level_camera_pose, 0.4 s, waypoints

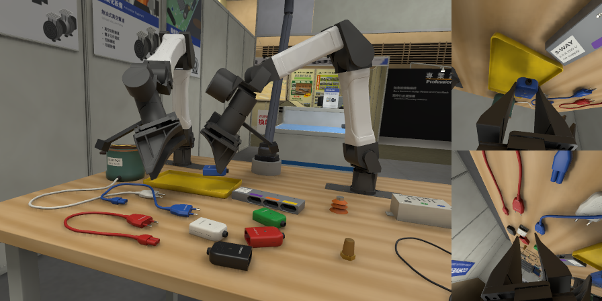R -150 149 572, 41 72 -55, 6 58 81, 30. L -2 168 721, -49 87 7, -8 4 -100, 39. Camera 233, 1 17 99, 100 -4 0
R463537393541572445506558581030 L499542430451587507492504400039

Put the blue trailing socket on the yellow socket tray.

R457531391538572442512558581030 L493545435447585505489499401029
